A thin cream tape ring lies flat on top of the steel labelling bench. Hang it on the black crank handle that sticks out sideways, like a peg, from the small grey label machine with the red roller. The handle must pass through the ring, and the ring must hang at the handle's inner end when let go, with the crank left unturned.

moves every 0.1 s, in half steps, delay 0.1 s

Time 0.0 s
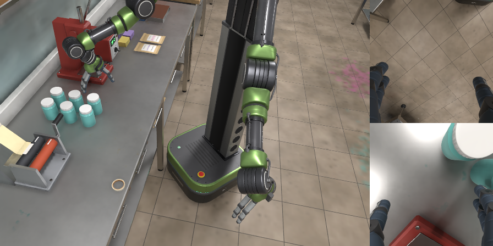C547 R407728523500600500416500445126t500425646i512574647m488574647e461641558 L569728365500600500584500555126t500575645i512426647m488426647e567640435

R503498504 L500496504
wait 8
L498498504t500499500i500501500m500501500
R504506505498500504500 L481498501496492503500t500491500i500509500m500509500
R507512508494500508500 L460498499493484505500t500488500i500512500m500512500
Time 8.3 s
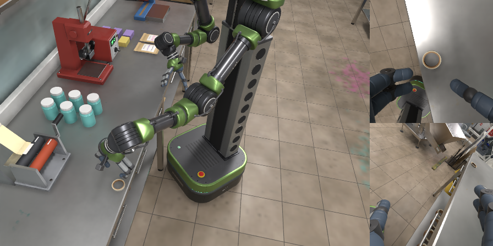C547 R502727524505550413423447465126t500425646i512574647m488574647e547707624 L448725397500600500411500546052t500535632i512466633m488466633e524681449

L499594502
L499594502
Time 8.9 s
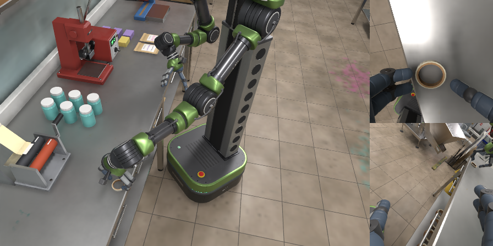C547 R502728524505550413423447465126t500425646i512574647m488574647e547707624 L448745397501600500411500546052t500535632i512466633m488466633e524681449

hold
hold
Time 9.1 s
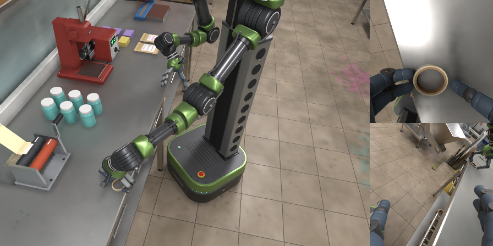C547 R502728524505550413423447465126t500425646i512574647m488574647e547707624 L447748396500600500411500546052t500535632i512466633m488466633e524680449

hold
hold
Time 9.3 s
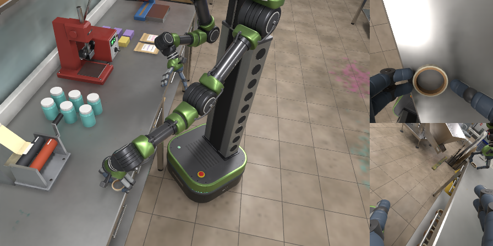C547 R502728524505550413423447465126t500425646i512574647m488574647e547707624 L447748396500600500411500546052t500535632i512466633m488466633e524680449

Lt500495497i500505497m500505497
hold
L504502502t500495498
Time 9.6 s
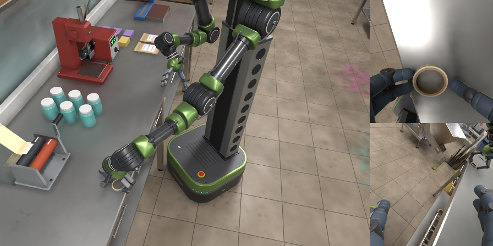C547 R502728524505550413423447465126t500425646i512574647m488574647e547707624 L447749396500600500411500546047t500533630i512469632m488469632e524680449

Lt500495500i500505500m500505500
Lt500500501i500505500m500505500
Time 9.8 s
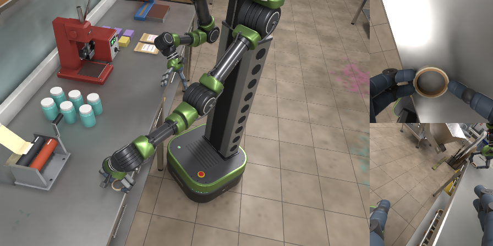C547 R502728523505550413423447465126t500425646i512574647m488574647e547707624 L447749396500600500411500546043t500531629i512470631m488470631e524680449

Lt500498499i500501499m500501499
L501500503t500494497i500503498m500503498
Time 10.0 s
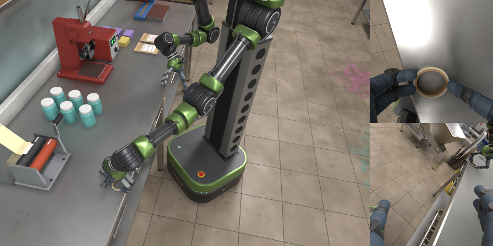C547 R502728524505550413423447465126t500425646i512574647m488574647e547707624 L448749396500600500411500546041t500531630i512473631m488472631e524681449

Lt500489495i500505497m500506497
Lt500489495i500507497m500508497
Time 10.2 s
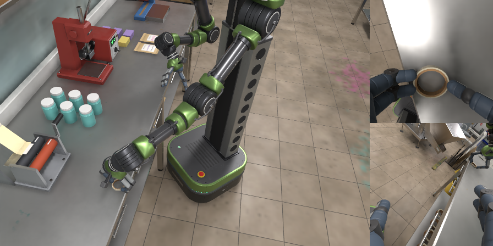C547 R502728524505550413423447465126t500425646i512574647m488574647e547707624 L448749396500600500411500546040t500529629i512472630m488472630e524681449

Lt500489496i500508498
Lt500493498m500507498
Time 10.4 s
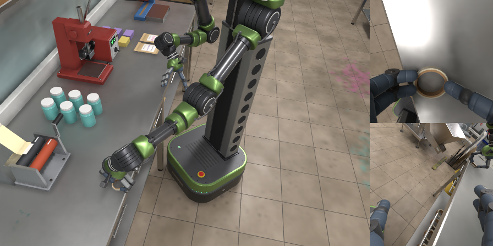C547 R502728524505550413423447465126t500425646i512574647m488574647e547707624 L447748396500600500411500546034t500525627i512474629m488473630e524680449

Lm500508498
Lt500492498i500507498
hold
L503502504
L501494503
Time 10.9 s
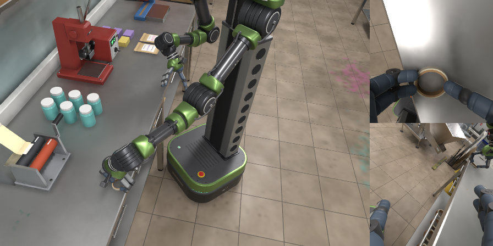C547 R502728524505550413423447465126t500425646i512574647m488574647e547707624 L447748396500600500411500546034t500525627i512474630m488473630e524680449

L499484506
L491466518495504497500
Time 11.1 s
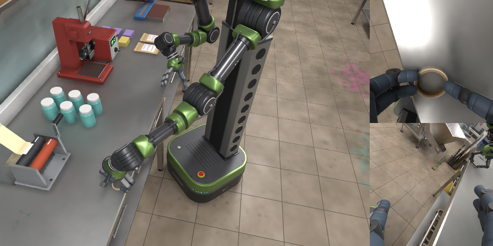C547 R502728523505550413423447465126t500425646i512574647m488574647e547707624 L447748397500600500411500546034t500525628i512475630m488473630e524681449

L482450534490510493500
L471440564482516484500
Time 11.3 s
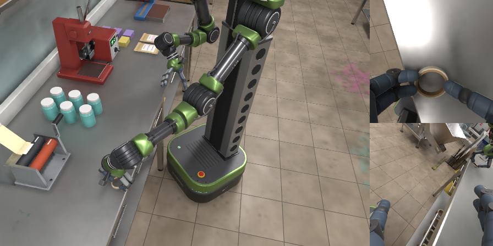C547 R502728523505550414423447465126t500425646i512574647m488574647e547707624 L446745398501600498412502547034t500525628i512475630m488473630e523682451

L461438592472518476500
L454440618464516470500
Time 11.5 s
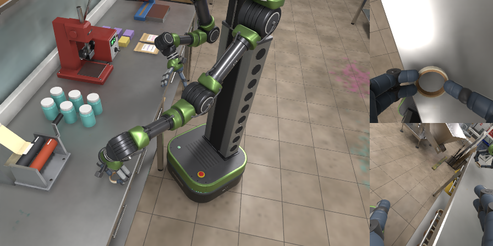C547 R502728523505550413423447465126t500425646i512574647m488574647e547707624 L444741402505600494414507550034t500525628i512475630m488473630e522683453

L449442631456512468500
L446442637449506469500t500491496
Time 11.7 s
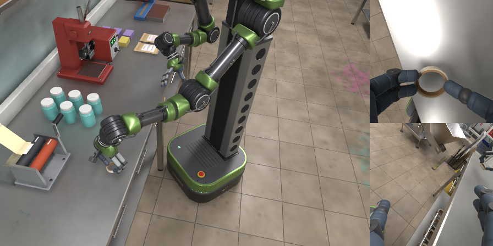C547 R502728524505550413423447465126t500425646i512574647m488574647e547707624 L439735414515597480418523553034t500525628i512475630m488473630e517686463

L444442638444500473500
L438438635440494482500
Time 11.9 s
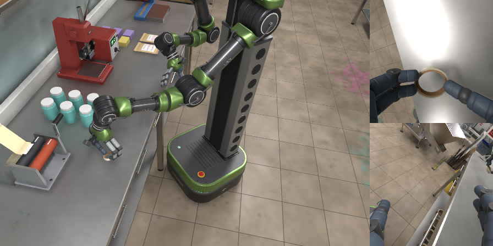C547 R502728524505550413423447465126t500425646i512574647m488574647e547707624 L435731424522591465421538549034t500525628i512475630m488473630e513686472

L436436631438490490500
L428434625436488502500
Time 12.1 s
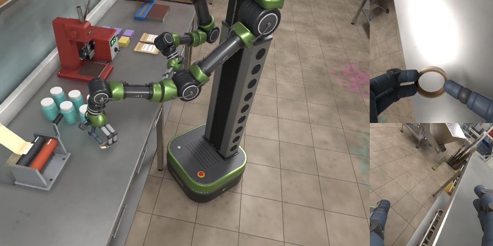C547 R502728524505550413423447465126t500425646i512574647m488574647e547707624 L430726435527583451422549540034t500525628i512475630m488473630e510686481

L420434618434490513500
L409436608438496524500t500490495i500507498m500509498
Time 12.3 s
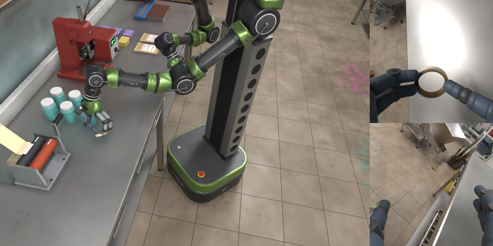C547 R502728524505550413423447465126t500425646i512574647m488574647e547707624 L424720444528574438420553528034t500525628i512475630m488473630e506685489

L402442597440506532500
L391450583446518539500
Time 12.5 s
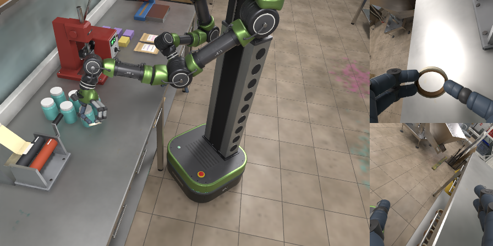C547 R502728524505550413423447465126t500425646i512574647m488574647e547707624 L418716450524566429417552520034t500525628i512475630m488473631e505683493

L385460569454528541500
L390474551462536539500
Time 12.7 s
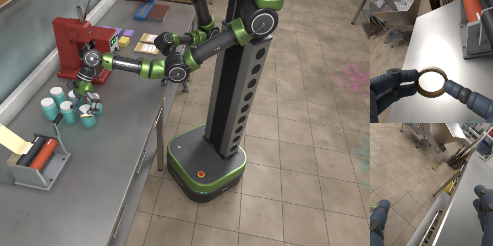C547 R502728524505550413423447465126t500425646i512574647m488574647e547707624 L408712456514557419413546517034t500525628i512475630m488473631e502681499

L401486534471538534500
L423498518480534526500
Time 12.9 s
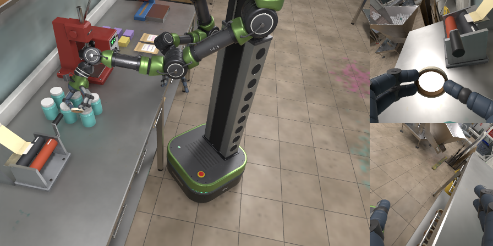C547 R502728524505550413423447465126t500425646i512574647m488574647e547707624 L399710460501549413410539521034t500525628i512475630m488473631e501680503

L444500507487528520500
L469502499494520512500
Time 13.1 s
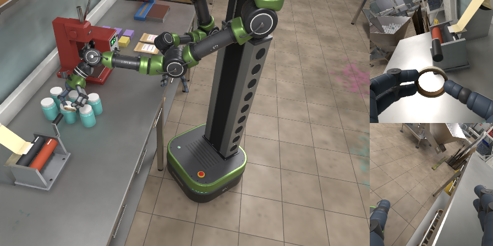C547 R502728524505550413423447465126t500425646i512574647m488574647e547707624 L392710462489543410410534527034t500525628i512475631m488473631e501679504

hold
hold
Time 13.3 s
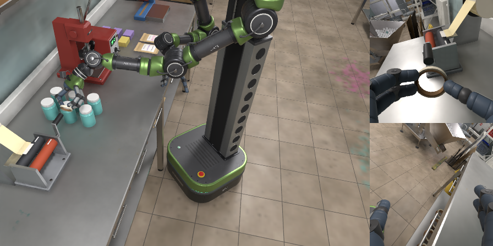C547 R502728524505550413423447465126t500425646i512574647m488574647e547707624 L389710462482541411411531532034t500525628i512475631m488473631e501680504

hold
hold
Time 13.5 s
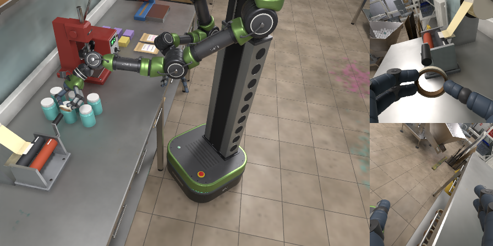C547 R502728524505550413423447465126t500425646i512574647m488574647e547707624 L389710462481541411411531533034t500525628i512475631m488473631e501680504

L503498499
hold
L502498496
hold
L503498495
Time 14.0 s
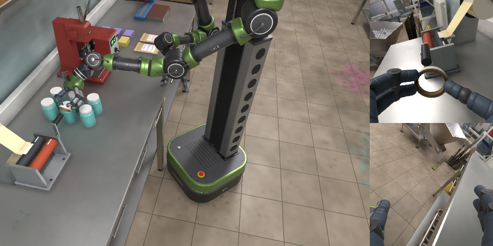C547 R502728524505550413423447465126t500425646i512574647m488574647e547707624 L389710462481541411411531533034t500525628i512475631m488473631e501680504

hold
hold
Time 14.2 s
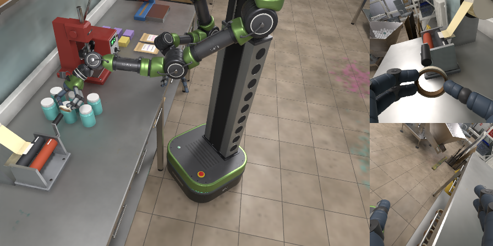C547 R502728524505550413423447465126t500425646i512574647m488574647e547707624 L389710462482541411411531533034t500525628i512475631m488473631e501680504

hold
L503492481
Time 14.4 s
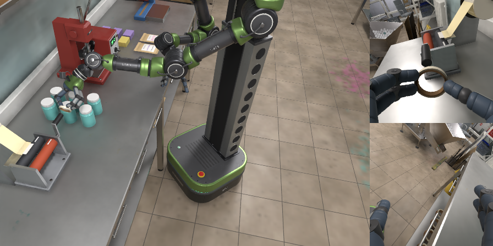C547 R502728524505550413423447465126t500425646i512574647m488574647e547707624 L389710461482541411411531533034t500525628i512475631m488473631e501680504

L502488462
L498488443
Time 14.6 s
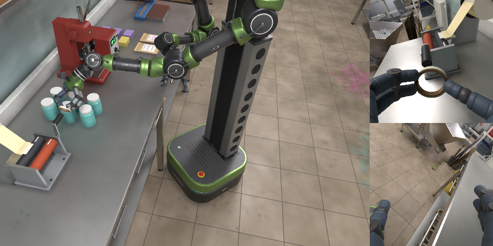C547 R502728524505550413423447465126t500425646i512574647m488574647e547707624 L389710460482541411411531533034t500525628i512475631m488473631e501680503

L492492433
L489496431
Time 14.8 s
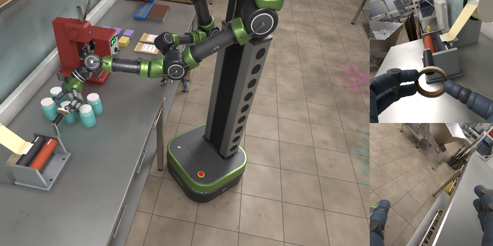C547 R502728524505550413423447465126t500425646i512574647m488574647e547707624 L388709456482541411411531533034t500525628i512475631m488473631e501680501

L489496435
L490500445
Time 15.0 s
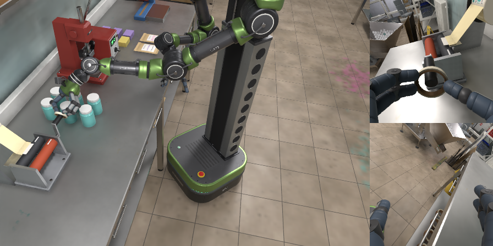C547 R502728524505550413423447465126t500425646i512574647m488574647e547707624 L387709450482541411411531533034t500525628i512475631m488473631e500678499

L494502456
L498504470
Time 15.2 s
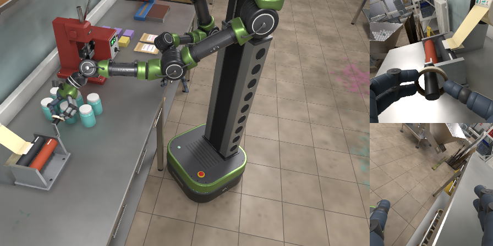C547 R502728524505550413423447465126t500425646i512574647m488574647e547707624 L386709445482541411411531533034t500525628i512475631m488473631e498675496

L500506482
L500504491
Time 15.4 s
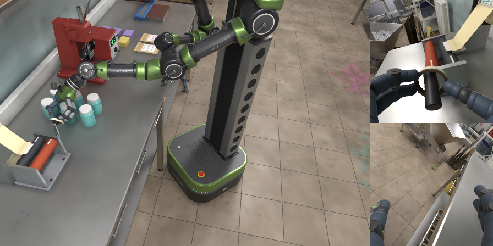C547 R502728524505550413423447465126t500425646i512574647m488574647e547707624 L386710443482541411411531533034t500525628i512475631m488473631e498675495

hold
hold
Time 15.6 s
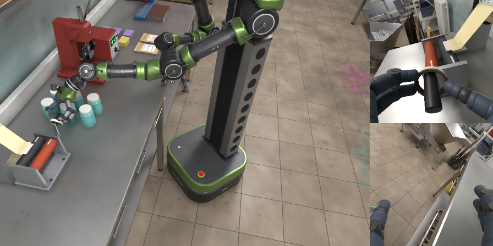C547 R502728524505550413423447465126t500425646i512574647m488574647e548707624 L385710442482541411411531533034t500525628i512475631m488473631e497674495

hold
hold
L504498502t500495498i500504499m500505499
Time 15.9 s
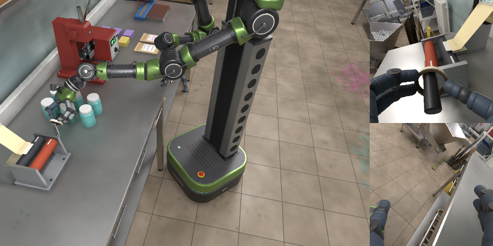C547 R502728524505550413423447465126t500425646i512574647m488574647e547707624 L385710442482541411411531533034t500525628i512475631m488473631e497674494

Lt500501500i500501500m500501500
L504498505t500502500i500498500m500498500
